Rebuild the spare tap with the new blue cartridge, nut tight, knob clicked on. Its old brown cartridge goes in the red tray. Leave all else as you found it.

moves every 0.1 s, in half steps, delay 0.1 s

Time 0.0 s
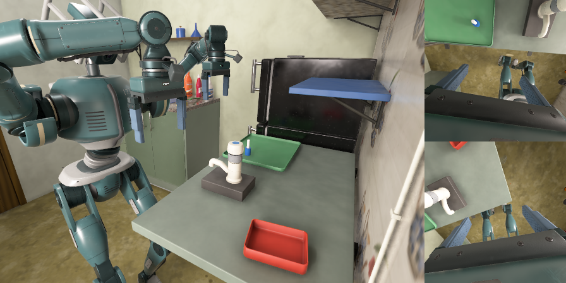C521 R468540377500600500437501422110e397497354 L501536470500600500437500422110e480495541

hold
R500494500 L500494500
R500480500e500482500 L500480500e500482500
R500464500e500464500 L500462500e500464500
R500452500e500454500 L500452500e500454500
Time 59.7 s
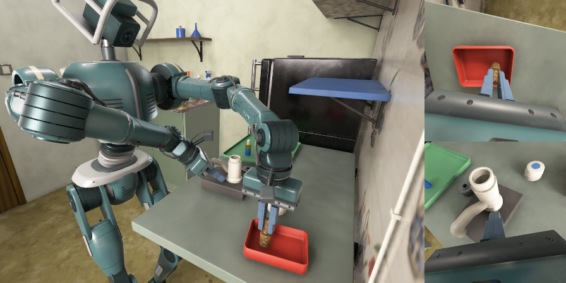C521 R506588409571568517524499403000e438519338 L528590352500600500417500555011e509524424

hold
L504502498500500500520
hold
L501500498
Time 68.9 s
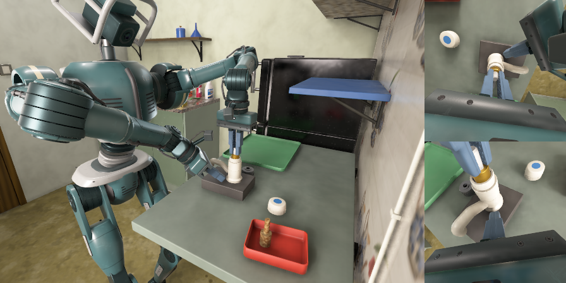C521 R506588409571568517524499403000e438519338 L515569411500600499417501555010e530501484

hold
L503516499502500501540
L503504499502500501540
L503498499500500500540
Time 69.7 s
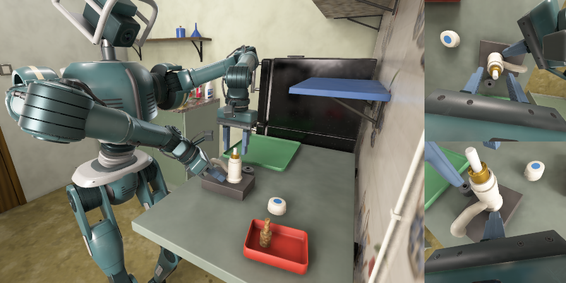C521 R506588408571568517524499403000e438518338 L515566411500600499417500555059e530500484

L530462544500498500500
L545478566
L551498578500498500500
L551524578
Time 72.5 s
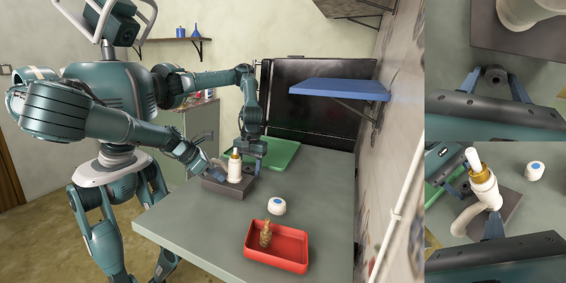C521 R506588409571568517524499403000e438518338 L530600433500600500416500554051e531517504

L503502499500500500460
L503502499500500500460
L503502499500500500490
L503502499500500500490
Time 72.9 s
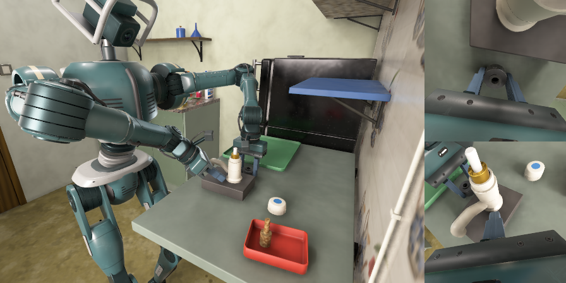C521 R506588409571568517524499403000e438518338 L530600433500600500416500554043e531517504

L501502498500500500490
hold
hold
L503502499
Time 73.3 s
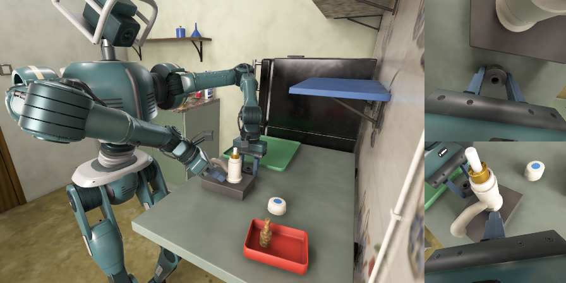C521 R506588409571568517524499403000e438518338 L529600433500600499416501554043e531517504

hold
hold
L503484499
L503462499
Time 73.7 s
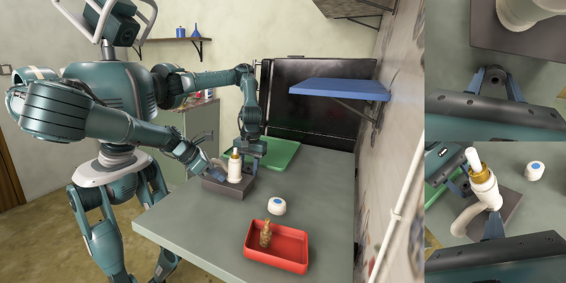C521 R506588409571568517524499403000e438518338 L530598433500600499416500554043e531517504

L502436501e491472513
L500420500
L500406500
L499400497
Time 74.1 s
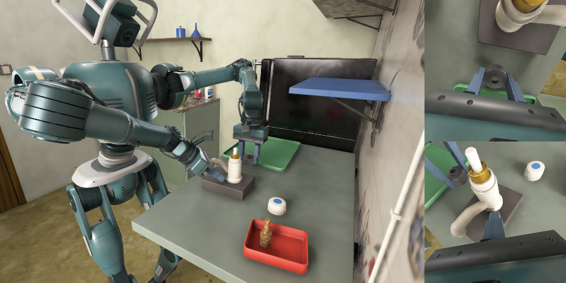C521 R506588409571568517524499403000e438519338 L529582433501600499416501554043e529511507

L493402488
L486408474
L470430451e502454453
L459452432e505454428
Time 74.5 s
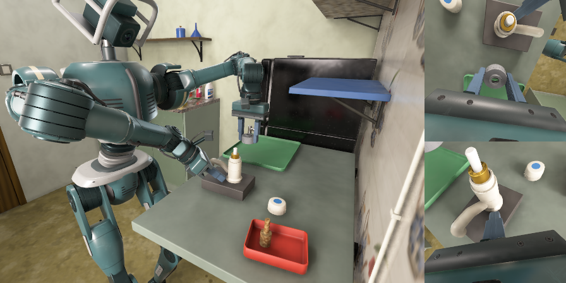C521 R506588409571568517524499403000e438518338 L526563428500600499416501554043e528504503

L454476421e506462420
L455490424
L465500441
L477502458
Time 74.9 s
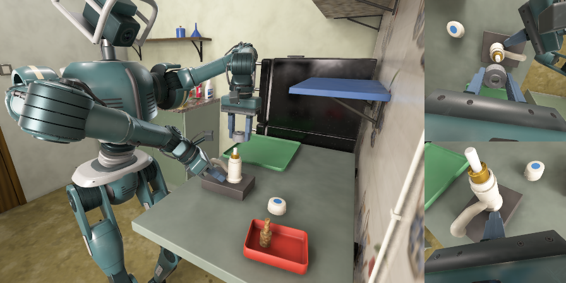C521 R506588408571568517524499403000e438518338 L516559413501600500416500554043e529497487

L492504480
hold
L503502499
hold
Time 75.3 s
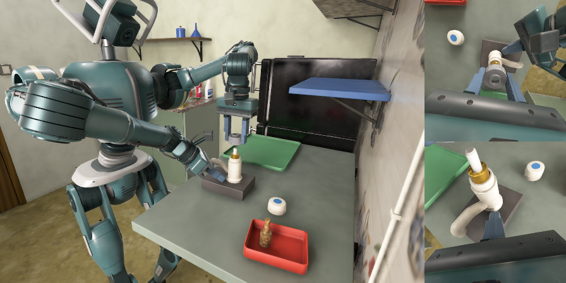C521 R506588409571568517524499403000e438518338 L515559411500600499416500554043e529497485

L504504498
L502514497
L502528497
L502536497
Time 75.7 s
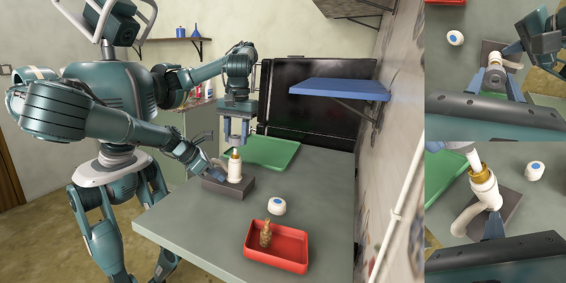C521 R506588409571568517524499403000e438518338 L515562410500600499416501554043e529498484

L503538499
L503532499
L503526499
L504524498
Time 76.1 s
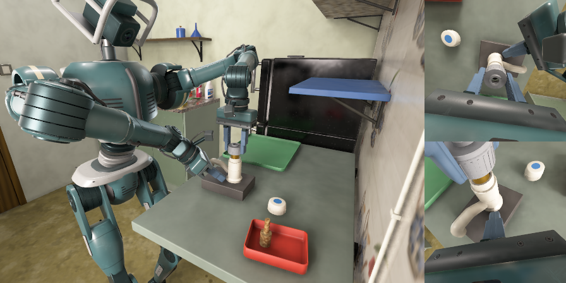C521 R506588409571568517524499403000e438518338 L515568411500600499416500554043e530500483

L504524498
L503522499
L503520499
L503516499
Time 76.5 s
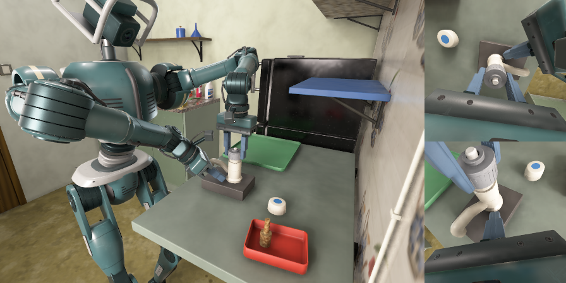C521 R506588409571568517524499403000e438518338 L515572411501600500416501554043e531502483

hold
hold
L502510497500522500506
L502510497500548500500
